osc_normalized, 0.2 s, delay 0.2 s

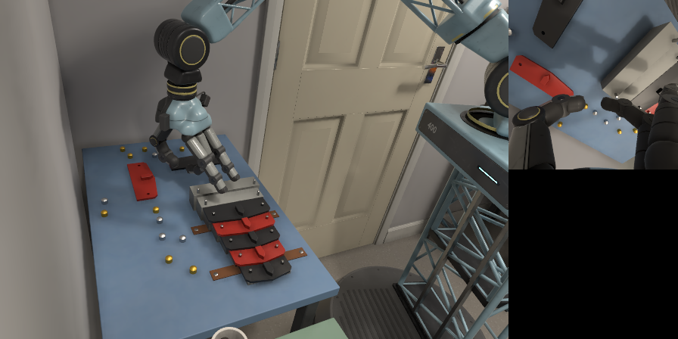R 764 -49 89, -1 1 -100, -82 58 2, 24, tips 0 -25 158, 30 121 161, 0 23 160, -30 125 157. Camera 743 665 555, -17 -83 -54, -99 13 11

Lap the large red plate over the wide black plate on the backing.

[0.197, -0.133, -0.074, -0.009, -0.013, -0.342, 0.68, 0.000, 0.000, 0.000, 0.000, -0.011, 0.009, 0.000, 0.000, 0.000, 0.000, 0.000, 0.000]
